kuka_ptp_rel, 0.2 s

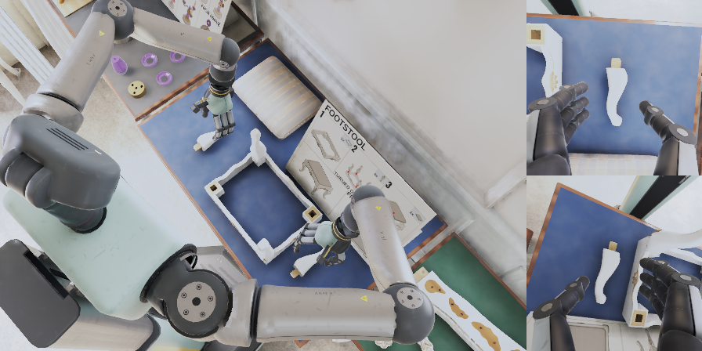R joints 88 55 -117 106 -69 17 37, 358 -273 117, -40 20 -89, -15 95 28, 75, tips 0 -47 145, 23 45 147, 0 46 147, -23 45 147. L joints 90 29 -123 85 -71 19 43, 465 229 100, -35 5 -93, 20 98 -3, 74, tips 0 46 144, 23 -46 147, 0 -45 146, -23 -45 146. Torso joints 824. Base. Camera 124 -416 1379, 23 30 -93, 67 -74 -7

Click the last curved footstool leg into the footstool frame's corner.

R: PTP_REL {A1 -2.24, A2 1.97, A3 1.78, A4 0.64, A5 2.14, A6 -3.17, A7 11.65}
R: GRIP(75.0)
L: PTP_REL {A1 -0.95, A2 -0.58, A3 -0.20, A4 -1.05, A5 0.36, A6 -0.32, A7 -0.02}
L: GRIP(74.6)
